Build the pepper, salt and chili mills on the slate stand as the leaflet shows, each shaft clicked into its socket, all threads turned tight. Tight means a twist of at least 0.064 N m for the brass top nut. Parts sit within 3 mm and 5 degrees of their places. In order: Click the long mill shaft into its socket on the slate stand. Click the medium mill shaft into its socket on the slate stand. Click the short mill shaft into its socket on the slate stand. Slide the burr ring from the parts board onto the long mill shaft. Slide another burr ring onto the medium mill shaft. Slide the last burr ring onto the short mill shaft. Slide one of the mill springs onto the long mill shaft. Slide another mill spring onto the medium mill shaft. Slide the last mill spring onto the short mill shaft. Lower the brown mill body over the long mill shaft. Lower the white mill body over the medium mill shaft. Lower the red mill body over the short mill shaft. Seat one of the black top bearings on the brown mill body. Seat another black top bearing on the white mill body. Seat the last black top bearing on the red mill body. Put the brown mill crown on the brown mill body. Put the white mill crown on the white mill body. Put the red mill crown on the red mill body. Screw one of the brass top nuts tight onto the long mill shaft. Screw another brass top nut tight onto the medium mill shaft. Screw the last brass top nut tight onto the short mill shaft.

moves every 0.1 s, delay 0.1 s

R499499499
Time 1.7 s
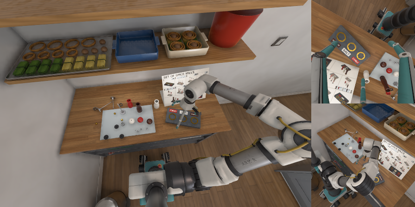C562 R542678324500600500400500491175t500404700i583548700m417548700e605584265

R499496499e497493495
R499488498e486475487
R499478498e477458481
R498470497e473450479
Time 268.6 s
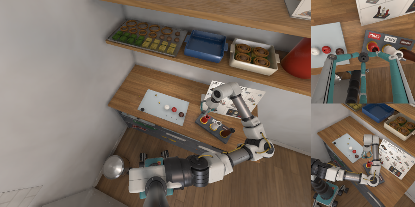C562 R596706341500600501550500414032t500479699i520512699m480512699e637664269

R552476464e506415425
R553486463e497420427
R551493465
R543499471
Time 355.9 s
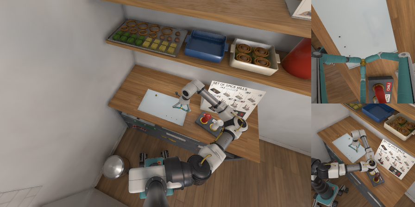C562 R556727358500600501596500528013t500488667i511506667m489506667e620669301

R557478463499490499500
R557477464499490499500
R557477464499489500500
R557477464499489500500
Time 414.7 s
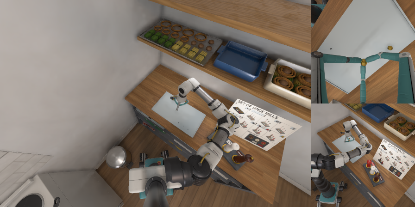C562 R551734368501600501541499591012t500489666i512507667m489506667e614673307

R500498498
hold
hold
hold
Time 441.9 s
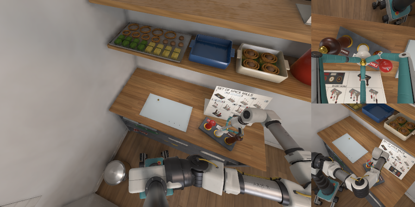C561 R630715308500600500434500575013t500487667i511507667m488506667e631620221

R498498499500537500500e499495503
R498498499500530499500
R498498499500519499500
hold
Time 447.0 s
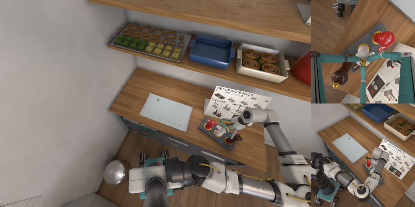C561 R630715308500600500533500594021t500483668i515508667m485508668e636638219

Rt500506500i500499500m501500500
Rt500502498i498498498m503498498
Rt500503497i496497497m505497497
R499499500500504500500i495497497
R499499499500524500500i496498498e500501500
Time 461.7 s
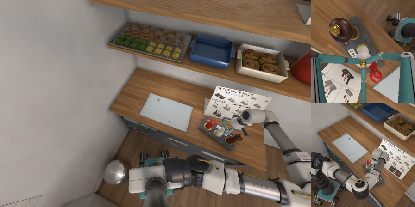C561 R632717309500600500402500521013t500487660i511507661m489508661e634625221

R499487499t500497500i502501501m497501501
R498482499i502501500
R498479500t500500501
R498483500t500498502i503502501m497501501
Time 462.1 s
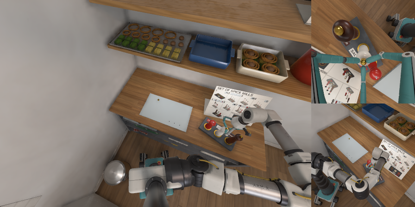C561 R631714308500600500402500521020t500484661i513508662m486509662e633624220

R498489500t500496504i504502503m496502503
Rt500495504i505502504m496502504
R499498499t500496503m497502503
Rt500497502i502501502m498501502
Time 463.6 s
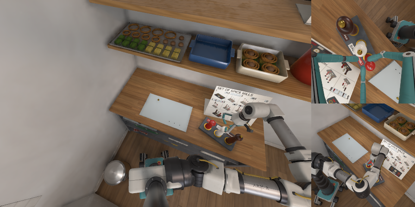C561 R625704312500600500401500513027t500480666i517510666m483510666e633624223

R444515535500487500500
R444518535500487500500
R444519534500487500500
R444520534500486500500
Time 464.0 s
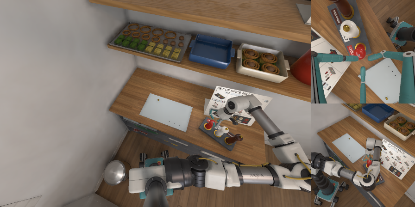C561 R609708322500600500400500500030t500479668i519510668m481511668e638634240

R444520534501486500500
R444520535501485500500e489570566
R445520535501484500500e481563564
R445520535500483500500e474554563
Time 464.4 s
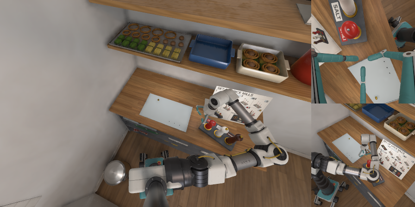C562 R588716335500600500402500482030t500479668i519510668m481511668e638658263

R445519536500482500500e470544560
R445518536500482500500e468531556
R445517536501481500500e468518552
R446516537501482500500e467510549
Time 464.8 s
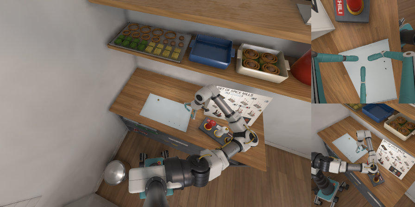C562 R570723347500600499408500462030t500479668i519510668m481511668e628675285

R446516537501482500500e465506547
R446515537501482500500e463502545
R446514538501483500500e460503543
R446512538501484500500
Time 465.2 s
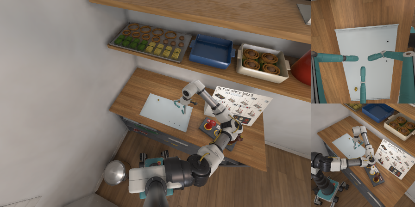C562 R553730360500600499418500443030t500479668i519510668m481511668e616678303

R446511538501485500500
R445511538501486500500
R445511538501486500500
R445511538501487500500
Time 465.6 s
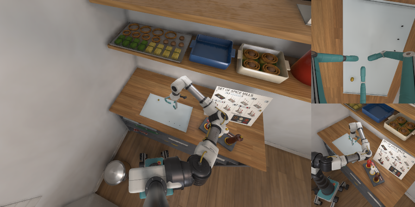C562 R537734372500600499428500430030t500479668i519510668m481511668e600679317

R446511538501488500500
R448511537501490500500
R451511534501491501500
R460509527501493501500
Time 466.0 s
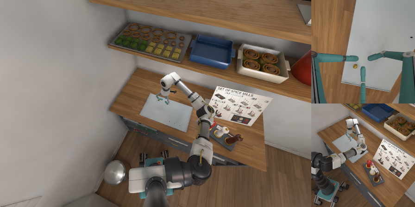C562 R517738387501600499441499419030t500479668i519510668m481511668e581680328

R470506520
R483503511501498500500
hold
hold
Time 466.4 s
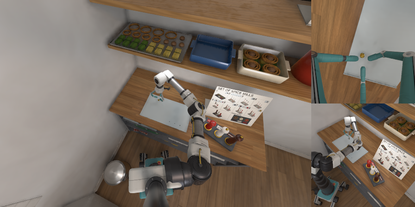C562 R507741395500600499446499416030t500479668i519510668m481511668e569678333

R500499499501500500500
hold
hold
hold
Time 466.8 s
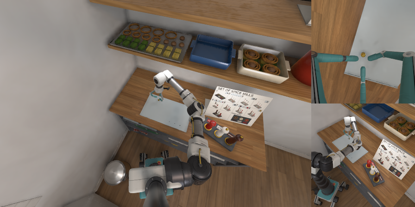C562 R506742396500600500446500416030t500479668i519510668m481511668e568679333

hold
hold
R499498498
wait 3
R500508499i499500500m501500500
R500518498
R500529498
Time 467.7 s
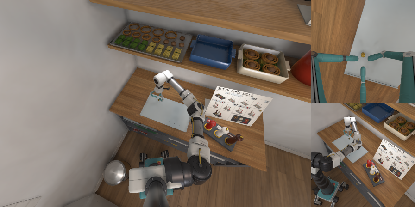C562 R506743396500600500446500416030t500479668i518510668m481511668e568679333

R499531499
R499528499
R499521499
R499512498
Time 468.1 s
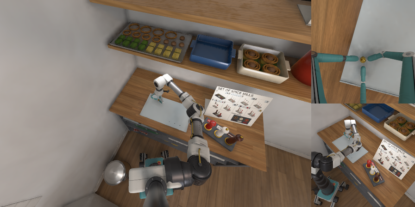C562 R506753396500600500446500416029t500479668i518510668m482511668e568683331

R499504499
hold
hold
Rt500503500i497498500m502498500
Rt500505500i496497500m504497500
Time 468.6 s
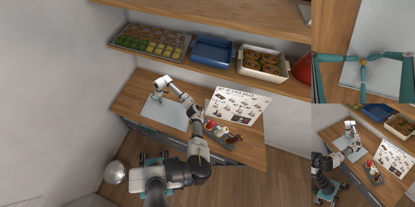C562 R506755396500600500446500416029t500479668i518510668m482511668e568685331

Rt500505500i496497500m504497500
Rt500505500i495497500m504498500
Rt500505500i495498500m504498500
Rt500505500i495498500m504498500
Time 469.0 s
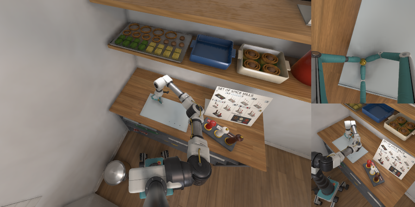C562 R506755396500600500446500416016t500486668i512507668m487507668e568685331

Rt500501499i498499499m502499499
Rt500503497i496497496m504498497
Rt500505496i493495495m507496495
Rt500506496i493495495m508496495
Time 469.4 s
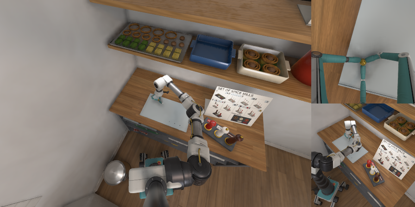C562 R506755396500600500446500416014t500487667i511507668m488507668e568685331

Rm507496496
hold
hold
R499487499t500505498
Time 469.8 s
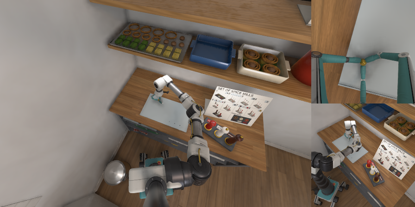C562 R506755396500600500446500416013t500488666i511506667m489507667e568685331

R500476498
R503469497500498500500
R508472493500495500500
R519476484500492500500
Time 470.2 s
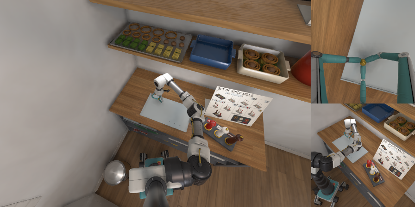C562 R506750395500600500447500415013t500488667i511506667m489507667e569682332

R531478475500489500500
R544478467500488500500
R551479462500487500500
R554481459499486500500
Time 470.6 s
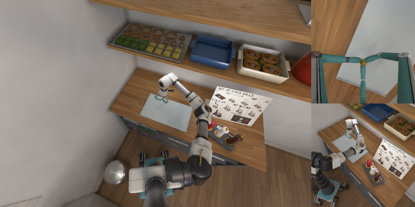C562 R517741387500600501458501409013t500488667i511506667m489507667e581680328

R554482458499486500500
R554483458499485499500
R553483457499485499500
R553483457499484499500
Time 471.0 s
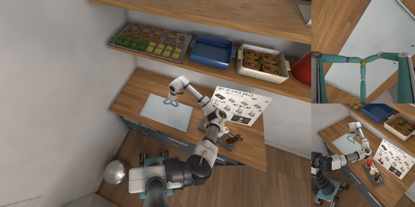C562 R536736374500600501474501403013t500488667i511506667m489507667e600678318

R553483457499483500500
R553482458499482500500
R553482458499482500500
R553481459499482500500
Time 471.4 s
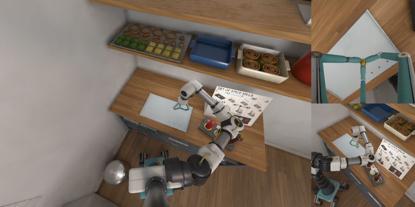C562 R554730359500600501494501400013t500488667i511506667m489507667e617674303

R553480459499481499500
R553478460499482499500
R553476461499482499500
R554476463499484500500
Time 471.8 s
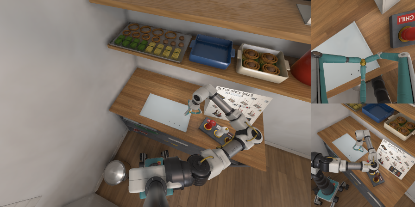C562 R570725348500600500513500401013t500488667i511506667m489507667e631666284

R555475464500485500500
R556477465500486500500
R557478466499486500500
R557483468499487500500
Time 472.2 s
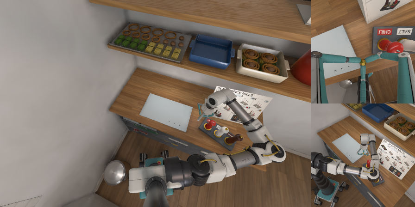C562 R588717335500600500531500405013t500488667i511506667m489507667e639655263

R555487471499489500500
R546493476500492499500e500478453
R535497482500494499500e499486465
R519501490
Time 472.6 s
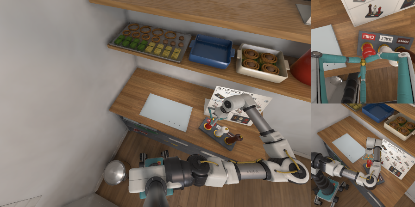C561 R607712326500600500544500410013t500488667i511506667m489507667e640645243

R508502496
R501503499
R499503499
R499503499
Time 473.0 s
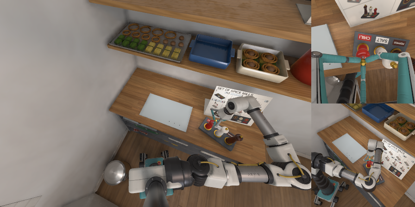C561 R612713323500600500546500411013t500488667i511506667m489507667e640643239

R499502499
R499501499
hold
R498500499
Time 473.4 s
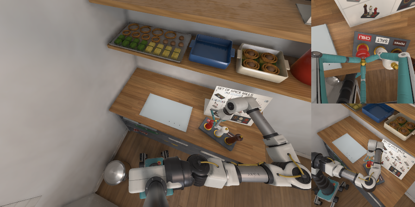C561 R612714323500600500546499411013t500488667i511506667m489507667e640643239

hold
hold
hold
R499503499501500500500
R499508499
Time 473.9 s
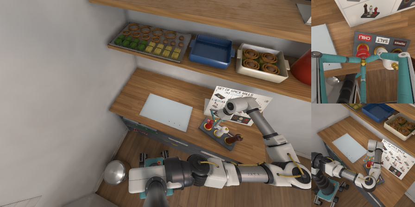C561 R612715323500600500546499411013t500488667i511506667m489507667e640643239

R499510499
R499509499i492495495
R499508499
R499507499
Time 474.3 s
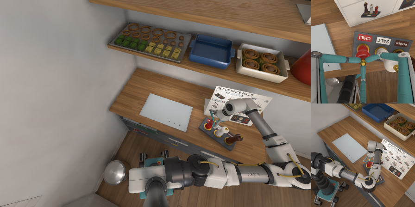C561 R612718323500600500546500411013t500488667i511506667m489507667e640643238

hold
hold
hold
hold
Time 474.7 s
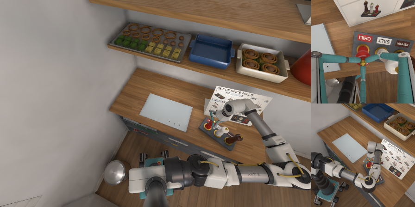C561 R613720324501600500546500411013t500487667i511506666m488506666e640643239

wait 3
R499500499500522500500t500504498i494496497m505497498
R499500499500543500500i494497497m505498498
R499500499501561501500t500503499i495497498m504498499
R499500499501566501500e500501497
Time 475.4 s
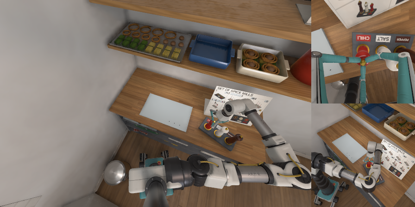C561 R613720323501600500528500404013t500487667i511506667m488507666e640643239

R499500499501568501500i495498498m503498499
R499500499500568500500t500502499
R499500499500568500500
R499500499500567500500i496498498m503498499
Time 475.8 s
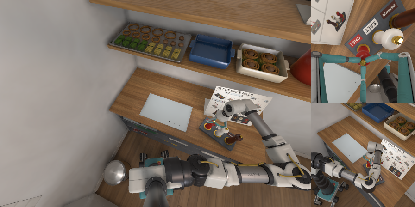C561 R613720324500600501453501412013t500487667i511506667m488507667e640643238

R499500499500567501500
R499500499500568501500
R499500499500568501500e500499498
R499500498500568500500
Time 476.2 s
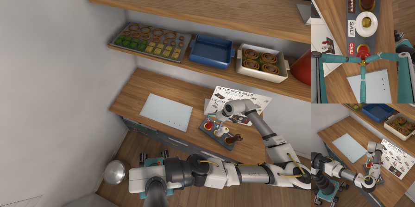C561 R613720324500600501405500470013t500487667i511506667m488507667e640642238

R499500498500568500500
R499500498500568500500
R499500499500568501500e500499498
R499500499501564501500
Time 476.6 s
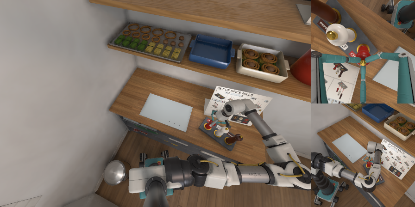C561 R613720323500600501407500538013t500487667i511506667m488507667e640641238

R499500499500546500500
R499500498500525500500
hold
hold
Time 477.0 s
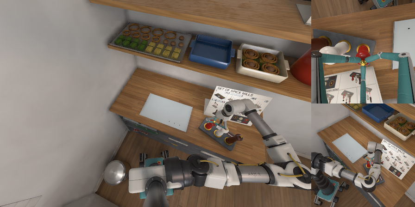C561 R613720324500600500452500588013t500487667i511506666m488507667e640641239

hold
R499499499500499500500i497499499m502498499
R499499499500494500500t500501500i499499500m501499500
R499499499500476500500t500499500i501500500m499500500
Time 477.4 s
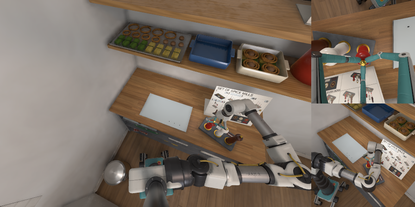C561 R613720323500600500453500588014t500487667i511506667m488507667e640641238

R498500499500456500500t500498500i501501500m499501500
R498499499500440499500t500498500i502501500m499501500e500502500
R499499499500433499500t500497500i502501500m498502500
R499498499500430499500m498501500
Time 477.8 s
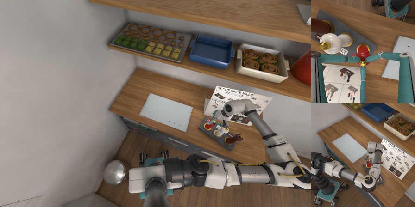C561 R612720323500600500416500555018t500485667i513507667m487508667e640641238

R499499498500430500500
R499498499500430500500t500499500i501501500e500503499
R499498499500430500500
R499498499500429499500
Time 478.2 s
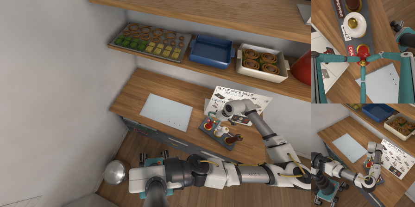C561 R612720323500600501401500486021t500483667i514508667m485509667e640641238

R499498499500429499500i501500500
R498499499500430499500
R499499499500430500500
R499499499500430500500e500503500
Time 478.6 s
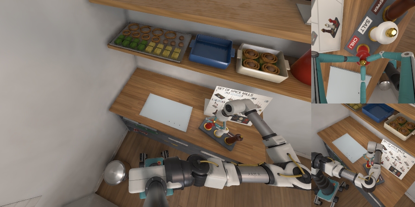C561 R612720323500600500443500418023t500482667i515509667m485509667e640642238

R499498499500430500500
R499498499500430499500
R499498499500430499500
R498499499500429500500
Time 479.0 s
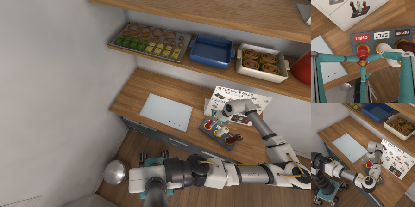C561 R612720323500600500531500405023t500482667i516509667m485509667e640643238

R498499499500429500500e500503500
R499499499500429500500
R499498500500430500500
R499498499500430500500
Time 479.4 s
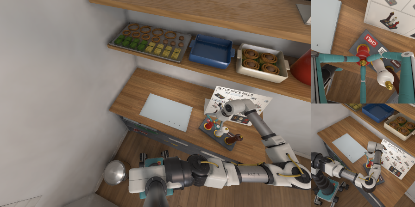C561 R612720323500600500591500459023t500482667i516509667m485509667e640643238

R498498499500430500500
R499498499500430500500
R499498499500430500500e500503500
R499499499500430500500
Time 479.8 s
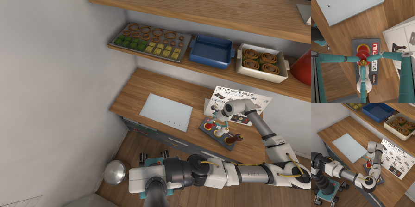C561 R612720323500600500596500529023t500482667i516509667m485509667e640643239

R499499499500429500500
R499499499500429499500
R499499499500433499500
R499499499500453500500
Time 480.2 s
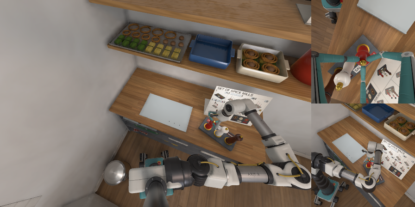C561 R612720323500600500534500594023t500482667i516509667m485509667e640644238

R499498499500475500500
R499498499
hold
hold
